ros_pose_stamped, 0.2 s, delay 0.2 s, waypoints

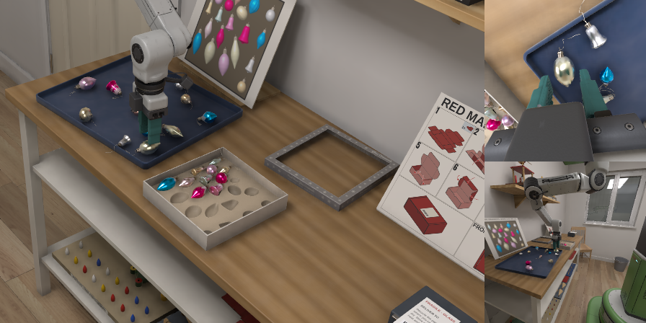R 607 -69 62, 0 0 -100, 21 98 0, 41. Base. Camera -292 -1285 1087, 57 57 -59, 75 -66 9
pose: {position: {x: 0.6069, y: -0.0691, z: 0.0619}, orientation: {x: -0.103, y: -0.995, z: 0.001, w: 0.000}}
gripper: {position: 0.0407}
base: {forward: 0.0000, left: 0.0000, turn_left: 0.000}

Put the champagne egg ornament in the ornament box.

pose: {position: {x: 0.6073, y: -0.0689, z: 0.0598}, orientation: {x: -0.102, y: -0.995, z: 0.001, w: 0.000}}
base: {forward: -0.0001, left: 0.0002, turn_left: -0.001}
